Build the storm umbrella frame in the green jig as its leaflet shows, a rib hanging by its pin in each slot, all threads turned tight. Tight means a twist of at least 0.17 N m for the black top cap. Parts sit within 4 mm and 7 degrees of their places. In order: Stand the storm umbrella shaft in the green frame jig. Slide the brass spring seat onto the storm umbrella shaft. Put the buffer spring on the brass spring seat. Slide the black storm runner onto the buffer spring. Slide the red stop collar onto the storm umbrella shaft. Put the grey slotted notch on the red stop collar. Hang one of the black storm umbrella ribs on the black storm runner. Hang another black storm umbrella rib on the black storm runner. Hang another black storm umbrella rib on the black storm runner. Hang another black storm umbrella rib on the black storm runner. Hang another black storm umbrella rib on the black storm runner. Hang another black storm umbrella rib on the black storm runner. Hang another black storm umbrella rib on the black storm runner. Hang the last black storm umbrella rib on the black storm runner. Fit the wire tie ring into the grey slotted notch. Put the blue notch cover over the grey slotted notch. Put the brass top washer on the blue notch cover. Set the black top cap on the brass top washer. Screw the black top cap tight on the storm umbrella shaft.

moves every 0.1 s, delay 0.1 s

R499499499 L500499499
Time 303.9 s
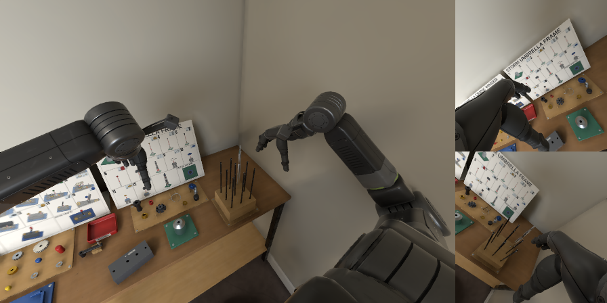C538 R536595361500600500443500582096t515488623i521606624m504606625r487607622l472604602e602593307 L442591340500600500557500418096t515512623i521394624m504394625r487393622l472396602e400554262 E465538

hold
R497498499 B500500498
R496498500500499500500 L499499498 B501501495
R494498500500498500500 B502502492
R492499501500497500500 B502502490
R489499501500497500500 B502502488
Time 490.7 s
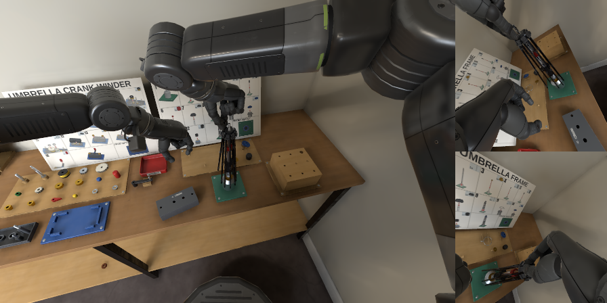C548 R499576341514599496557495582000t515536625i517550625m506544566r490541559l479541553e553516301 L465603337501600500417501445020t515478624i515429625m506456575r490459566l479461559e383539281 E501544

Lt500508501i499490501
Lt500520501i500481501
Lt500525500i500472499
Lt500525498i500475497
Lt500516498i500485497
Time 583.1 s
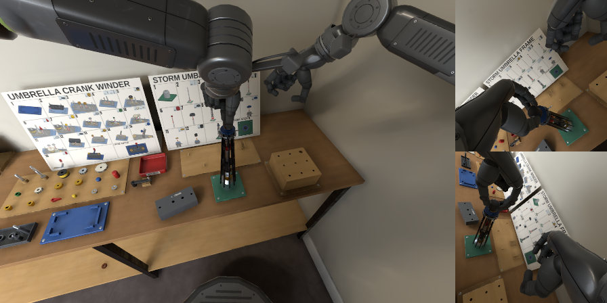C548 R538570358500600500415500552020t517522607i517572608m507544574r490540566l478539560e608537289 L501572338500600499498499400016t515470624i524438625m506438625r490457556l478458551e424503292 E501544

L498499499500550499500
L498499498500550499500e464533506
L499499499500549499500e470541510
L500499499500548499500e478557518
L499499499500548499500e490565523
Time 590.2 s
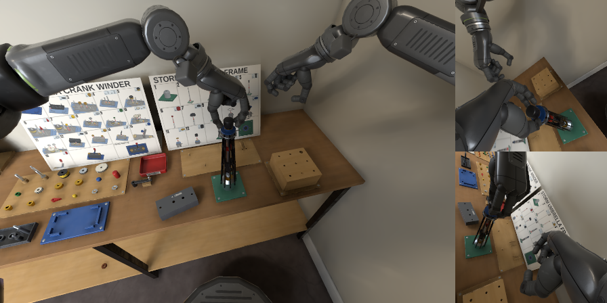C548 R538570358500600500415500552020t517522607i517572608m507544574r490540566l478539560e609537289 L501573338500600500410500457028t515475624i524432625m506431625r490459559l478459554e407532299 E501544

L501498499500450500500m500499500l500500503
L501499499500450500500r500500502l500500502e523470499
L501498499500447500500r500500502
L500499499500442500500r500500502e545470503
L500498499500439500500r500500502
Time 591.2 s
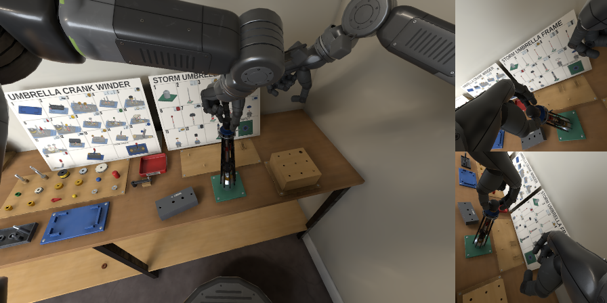C548 R538570358500600500415500552020t517522607i517572608m507544574r490540566l478539560e608537289 L501573338500600500560500420021t515471624i524435625m506434625r490460566l479461560e439511300 E501544

Lt500496500i500504500m500504500
L499499499t500501500m500502500
Lt500495498i499501499m500501499r500500499
Lt501487496i499503499m500504498r500500497l500499498
L499499499t502481494i498505498m500506497l501500497
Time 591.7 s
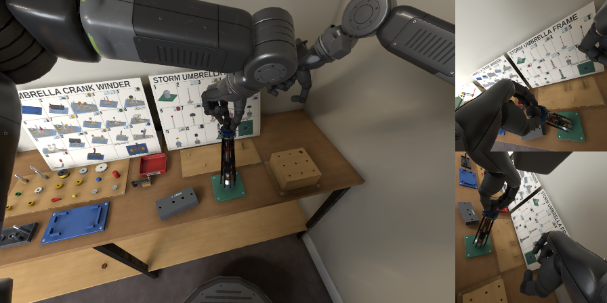C548 R538570358500600500415500552020t517522607i517572608m507544574r490540566l478539560e608537289 L501573338500600500562500422019t515470624i524436625m506436625r490460566l479461560e441511300 E501544

L499499499500504500500t502483495i499507498m500507497r500500497
L498499499500516499500m500508497r500500497l501500497
L498499499500531499500t501485495i499508497r500500497e471501497
L498499498500543500500r500500497l500500498
L499499498500551500500i498508498r500500497l500500498
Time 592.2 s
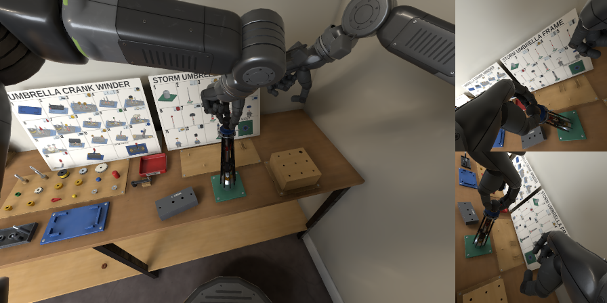C548 R538570358500600500415500552020t517522607i517572608m507544574r490540566l478539560e608537289 L501573338500600500538500407016t517467624i524436625m506436625r490460561l479461555e431512299 E501544

L499499499500554499500e450520497
L499499499500554499500t499486495r500499497l500499498
L499499499500554499500
L499499499500550499500e469527498
L499498500500537499500m500507498r500499499l500499499
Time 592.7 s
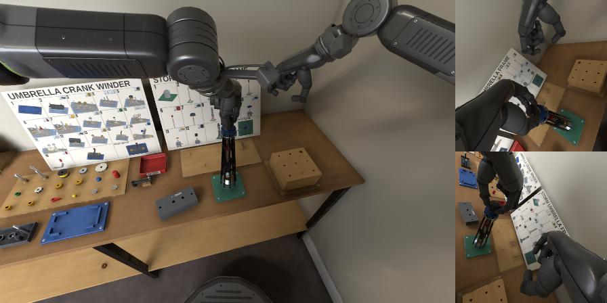C548 R538570358500600500415500552020t517522607i517572608m507544574r490540566l478539560e609537289 L501573338500600500449499414016t516468624i523436625m506436625r490459558l479460552e410523298 E501544

L500498499500524499500
L500498499500518499500
L500499499500516500500t498485495r499499499l500499499
L499499499500516500500
L499499499500516500500
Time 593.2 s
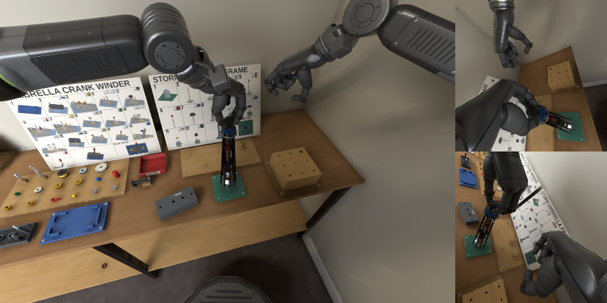C549 R538569357500600500415500552020t517522607i517572608m507544574r490540566l478539560e609537289 L501573338500600500419500441016t516468624i523436625m506436625r490458556l478459551e407530298 E501544

L499499499500521500500
L499499499500533500500e507527511
L500499499500545500500
L499499499500553500500
L500499499500554500500
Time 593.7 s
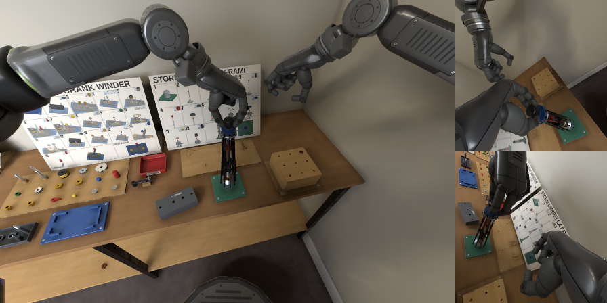C548 R538570358500600500415500552020t517522607i517572608m507544574r490540566l478539560e609537289 L501573338500600500400500490016t515468624i523437625m506436625r490458556l478458551e412542304 E501544

L500499499500551499500
L500499498500545499500t499490497i500505498m500504498r500499500
L500498498500533500500t500498500i500501500m500501500r500499500e532499509
L500498498500517501500t500501500i500499500m500499500r500501500
L499498499501495501500t500501500i499498500m500499500r500501500
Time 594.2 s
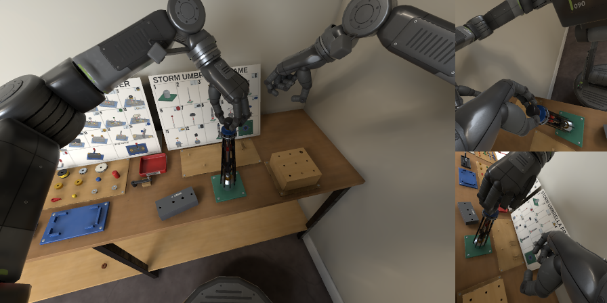C548 R538570357500600500415500552020t517522607i517572608m507544574r490540566l478539560e609537288 L501573338501600499420501559018t516469624i524436625m506436625r490457556l478458551e426545309 E501544

L498499499501475501500t499502500i499498500m500498500
L498499499500457501500t499502500i500498500m500497500e463495488
L498499499500447500500t500503500i500497500m500496500
L499499498500445499500m500497500e464479482
L500498498501447499500t500503500r500501502l500501501
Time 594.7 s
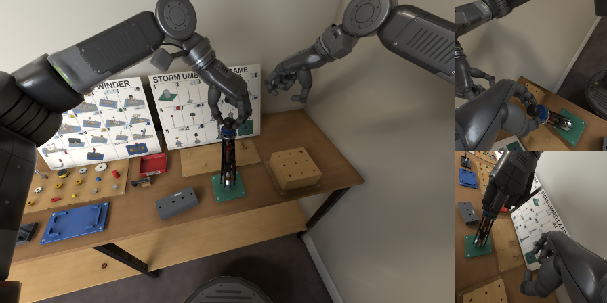C549 R538569357500600500415500552020t517522607i517572608m507544574r490540566l478539560e609537288 L501573338499600500400499505025t515472624i523432625m506432625r490459556l478458551e411541303 E501544

L500498498501450500500r500501506l501502505e485465484
L501499499500451500500t500502500r500501505l500502504
L500499499500451499500l501502504
L501499499500450499500r500500502l500501504
L500499499500449500500t500501500r500500502l501500504e525469499
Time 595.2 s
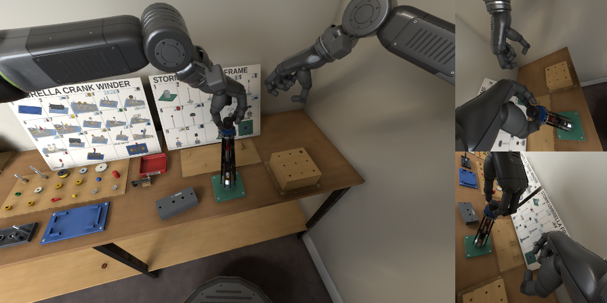C548 R538570358500600500415500552020t517522607i517572608m507544574r490540566l478539560e609537289 L501573338500600499438500422029t515475624i523431625m506431625r490460562l478461556e409525298 E501544

L501499499500446500500r500500502
L500499499500442501500r500500502e547471504
L500498499500439501500r500500502l500500501
L500498499500441501500t500498500i500502500m501502500r500500502e557482504
L500499499500450501500t500496500i500504500m501505500
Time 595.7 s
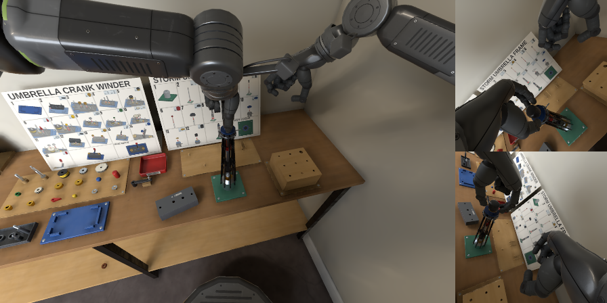C548 R538570358500600500415500552020t517522607i517572608m507544574r490540566l478539560e608537289 L501573338501600500521499402029t515476624i523431625m506431625r490460565l479461559e431512300 E501544

L499499499500461501500t500496500
L499499498500478500500t500496500i500504500m500505500
L499500498500491500500t500496500i500504500m500505500
Lt500496500i500504500m500506500
Lt500501500i500505500m500500499
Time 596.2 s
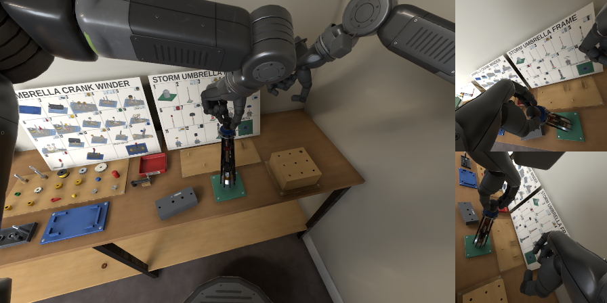C549 R538569357500600500415500552020t517522607i517572608m507544574r490540566l478539560e608537289 L501572338501600500562500422019t515471624i523437625m507437626r490460566l478461560e440511300 E501544

Li500505500
Li500505500
L499499499t501494499i500501499m499503499
L499499499500506500500t501489498i500502499m499506499r500500498l500500498
L498499499500519500500r500500497l501500497
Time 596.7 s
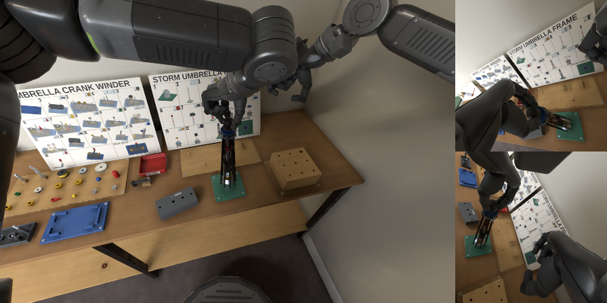C549 R538570357500600500415500552020t517522607i517572608m507544574r490540566l478539560e608537289 L501573338500600500562500422018t515472624i524441625m506437625r490460566l478461560e440511300 E501544

L498499499500534500500t501490498i499504499e469501497
L498499498500546500500t500489497i499505498m500506498r500500497l501499497
L499499498500552500500t499487496i499507497m500507497r500500497
L499499498500555499500t499486496i499507497m500508497l500500498e451519496
L499499499500555499500t499484495i498508497r500500497l500500498
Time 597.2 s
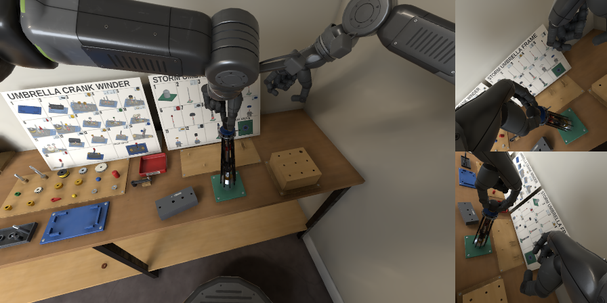C548 R538569358500600500415500552020t517522607i517572608m507544574r490540566l478539560e608537289 L501573338499600499499499400016t516470624i524440625m506438625r490460561l479460555e420516299 E501544

L498499499500553499500m500509497l500500498
L498499499500551499500r500499497l500499498
L499499499500549499500l500499498
L499499500500549499500
L499499500500550499500e499538511
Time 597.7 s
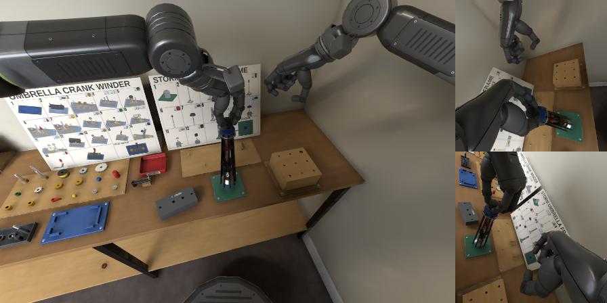C548 R538570358500600500415500552020t517522607i517572608m507544574r490540566l478539560e609537289 L501573338499600500421499438015t516470624i523440625m506438625r490459557l478459552e407530299 E501544

L499499500500551499500r500499499l500499499
L499499499500553499500
L500499499500554499500
L500499499500553500500t499484495i499507498m500509496r499499499
L500499499500548500500t499487496i499506498m500507497
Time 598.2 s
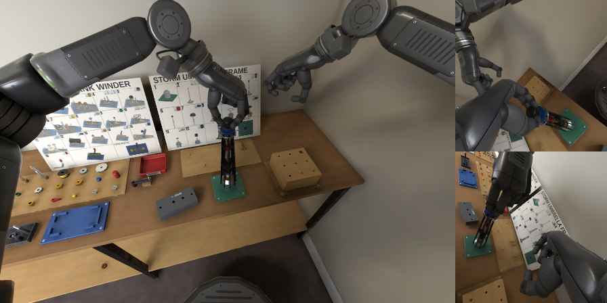C548 R538570358500600500415500552020t517522607i517572608m507544574r490540566l478539560e609537289 L501573338500600500402500521015t516470624i523440625m506438625r490458556l478458551e417545307 E501544

L500499499500537500500t499495499i500502499m500503499r500499500
L500499498500523500500t500501500i500499500m499500500r501501500
L499498498500502501500t500501500m500499500e504496501
L499499498500482501500t500502500i500498500m500498500e483495495
L498499499500461501500t500502500i500497500m500497500
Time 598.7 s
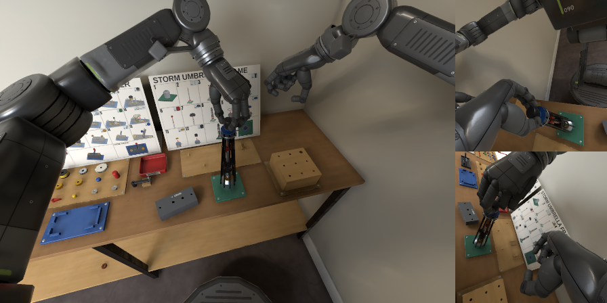C549 R538570357500600500415500552020t517522607i517572608m507544574r490540566l478539560e608537288 L501573338500600500417500556019t516472625i523439625m506437626r491459556l478458551e423545308 E501544

L498499499500448500500t500504500i500494500m500494500r500500501l500501501
L498498499500443500500i500494500r499500504l500502504e459483481
L500498498500445499500t499502500i500495500r499499505l500501503e469472481
L501498498501447499500r500501506l501501505
L501499499501449499500r500501503l501501504e491466486
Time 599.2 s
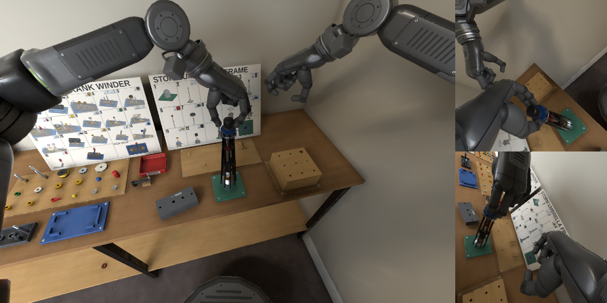C548 R538570358500600500415500552020t517522607i517572608m507544574r490540566l478539560e609537289 L501573338500600499403499474029t516476625i523432625m506431626r490458560l478460554e408535300 E501544

L500500499500451500500r500500502l501501504
L500499499500451500500r500500502
L500498499500450500500l500500502
L500498499500446500500r500500502e534468501
L500499499500442500500r500500502
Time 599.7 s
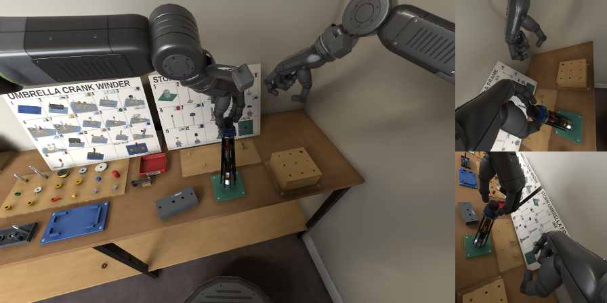C548 R538570358500600500415500552020t517522607i517572608m507544574r490540566l478539560e609537289 L501573338500600499457499410030t515476625i523431625m506431626r490459564l479461559e414519298 E501544

L501498499501440500500
L501499499500439501500t500498500m500502500e558481505
L500499499500447501500t500494500i500504501m500506500
L499499499500458501500
L499499498500475501500t500494500i500505500m500506500
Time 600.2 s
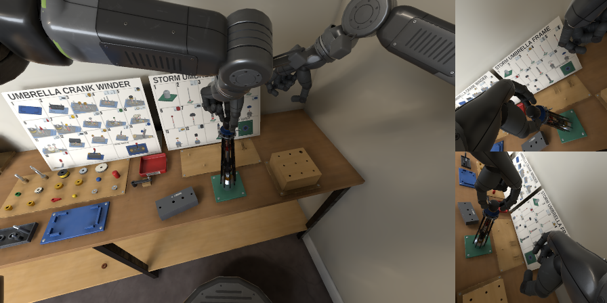C548 R538570358500600500415500552020t517522607i517572608m507544574r490540566l478539560e608537289 L501573338501600500549500413024t515473625i523433626m506434626r490459566l479461560e438511300 E501544

L498499498499489500500t500498500i500507500m500506500
Lt500500499i500507499m500501499
Lt500497499i500501499m500502499
Lt501488497i500502499m500504498r500500499l500500499
L500499499t501483495i499504498m500507497r500500497l501500497
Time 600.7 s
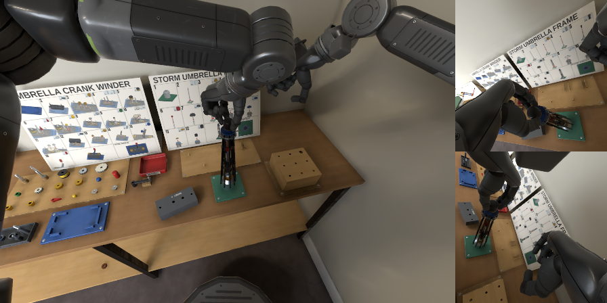C548 R538570358500600500415500552020t517522607i517572608m507544574r490540566l478539560e608537289 L501573338501600500562499422019t515472625i524438625m506438626r490459566l479461560e440512300 E501544

Lt501485496
L499499499500503500500t501487497i499506498r500500497
L499499499500515500500r500500497l501500498
L499499499500529500500l500500498e474500497
L498499499500543500500r500500497l500500498
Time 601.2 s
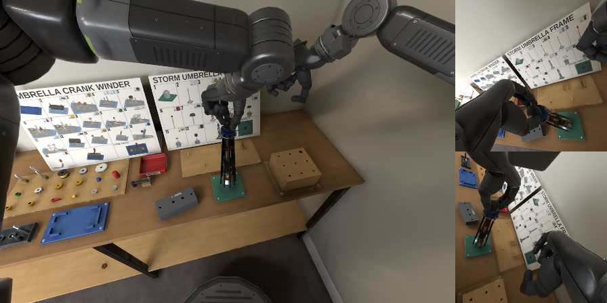C548 R538570358500600500415500552020t517522607i517572608m507544574r490540566l478539560e608537289 L501573338500600499552500414017t516469624i524437625m507438625r490460562l479461556e436512300 E501544

L498499499500551499500r500500497l500500498
L499499498500554499500t500487496i499507498m499507497l500499498e450517496
L499499498500554499500t500485495i499508498m499508497r500499497l500499498
L499499498501553499500t500483495m499509497l500499498
L499499499500552499500i498509497
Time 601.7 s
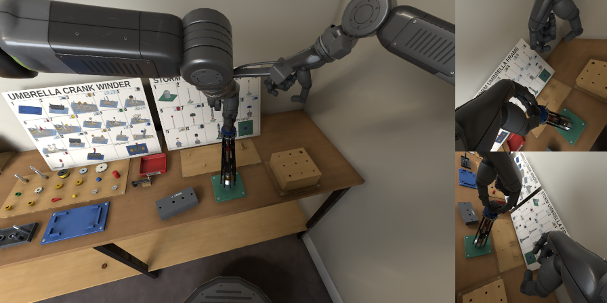C548 R538570358500600500415500552020t517522607i517572608m507544574r490540566l478539560e609537289 L501573338499600499467499406016t516469624i524437625m506438625r491459558l479460553e413521298 E501544

L499499499500550499500m500509496r499499499l500499499e476529500
L499499500500549499500l500499499
L499499499500549499500e496539510
L499499499500551499500t500483494r500498499
L499499499500553499500
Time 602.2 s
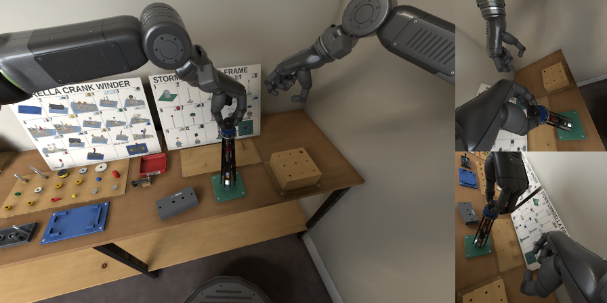C548 R538570358500600500415500552020t517522607i517572608m507544574r490540566l478539560e609537289 L501573338500600499407499463016t516469625i524437625m506439625r490458556l478458551e408537301 E501544

L500499499500554500500
L500499499500553500500
L500499499500549499500t499484495m500508497
L500498499500540499500t500492498i499504499m500504499e536503511
L500498498501527500500t500501500i500499500m500499500
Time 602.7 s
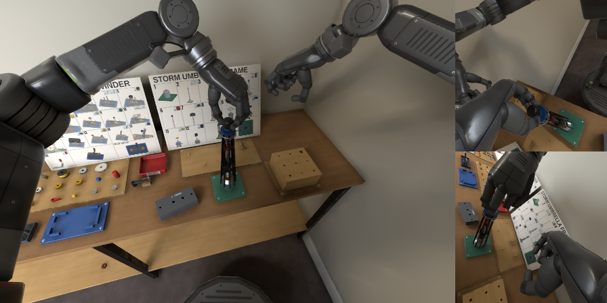C549 R538570357500600500415500552020t517522607i517572608m507544574r490540566l478539560e609537288 L501573338501600499412501547016t516469624i524437625m506439625r490457556l478458551e424545308 E501544

L499498498501508501500
L499499498500488500500t500501500i500498500m500498500
L498499499500467500500t500501500i500498500m500498500
L498499499500452500500t500503500i500497500m500497500e458492485
L498499499500444500500t499505500i500496500m500494500r500500503l500501501
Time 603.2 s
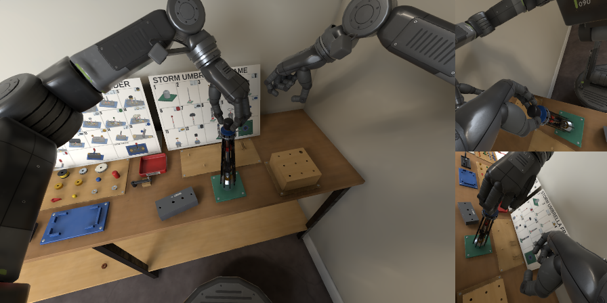C548 R538570357500600500415500552020t517522607i517572608m507544574r490540566l478539560e608537289 L501573338500600500407500536021t516472625i524435625m506436626r490457556l478458551e417544306 E501544

L499499499501444500500t499504500m500495500r500502506l501502505e466474481
L501499499501447500500t499502500r500504505l500501504
L501498499500449499500r500502505l500501503e489464485
L501498499500450499500r500499503l500500502
L500498499500451499500r500499503
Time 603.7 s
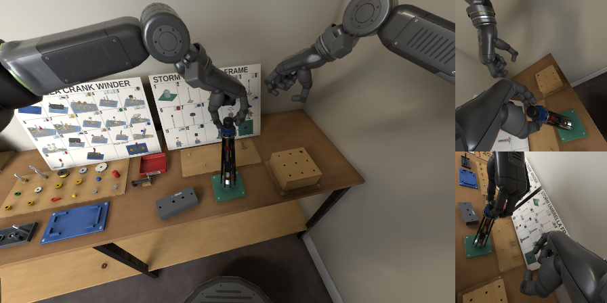C548 R538570358500600500415500552020t517522607i517572608m507544574r490540566l478539560e609537289 L501573338500600499415500447030t515476625i524431626m506431626r490460562l478460555e407529298 E501544

L500500498500450500500r500500502l500500502
L500499499500447500500r500501502
L500499499500443500500l500500502e542470503
L501498499500440501500
L500498499500439501500e558477504
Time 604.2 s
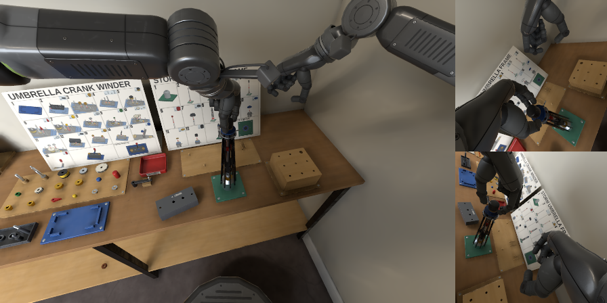C548 R538570358500600500415500552020t517522607i517572608m507544574r490540566l478539560e609537289 L501573338501600499490499401030t515476625i524431626m506431626r490459565l478460558e423515299 E501544

L500498499500445501500t500494500i500505500m500506500l501501501
L499499499500455501500
L499499498500470501500t500494500i500506500m500506500
L499500498500485500500t500495500i500506500m500506500
Lt500500499i500506500m500501500
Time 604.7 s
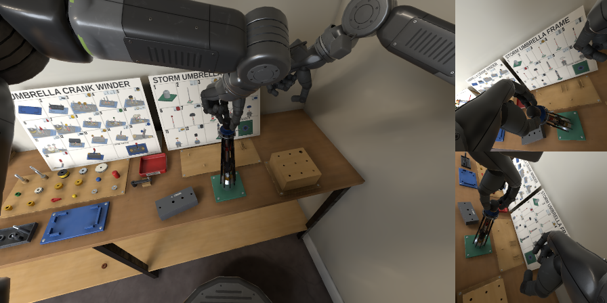C548 R538570358500600500415500552020t517522607i517572608m507544574r490540566l478539560e608537289 L501573338500600500561500421020t515471625i524436626m506436626r490460566l479461559e440511300 E501544

Li500506499
Lt500495498i500502499m500503498
Lt501487497i499503498m500507497r500500499l500499499
L499499499500502500500i499502499m500506498r500500497l501500497
L499499499500513500500t501488498i499504499
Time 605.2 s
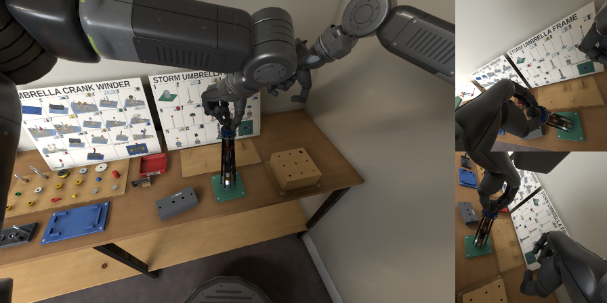C548 R538570358500600500415500552020t517522607i517572608m507544574r490540566l478539560e608537289 L501573338500600500562500421016t515470624i524440625m507438625r490459565l479461558e440512300 E501544

L499499499500526500500t501487497i499505499m499507498r500500497l501500497e477499497
L498499499500540500500t501487497i499507498m499508497r500500497l500500497
L498499498500549500500t500485496m500509497
L498499498500554499500t500483495i499508497m500509496r500500497l500500498e449519497
L499499499500555499500t500482494i498509497m500510496r500500497l500499498
